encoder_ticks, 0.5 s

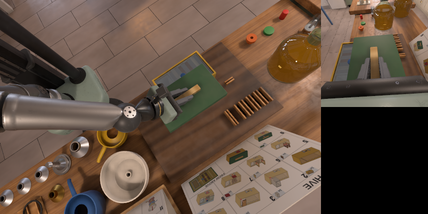R joints -6 26 45 107 59 24 82, 394 501 210, 0 82 -57, 100 0 0, 20. Torso joints 389. Base. Camera 567 399 768, -32 1 -95, 53 83 -16
1978,2343,2558,3267,2717,2325,2986,20,389,0,0,2048

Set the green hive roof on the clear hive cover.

1929,2326,2634,3326,2801,2208,2964,9,389,0,0,2048
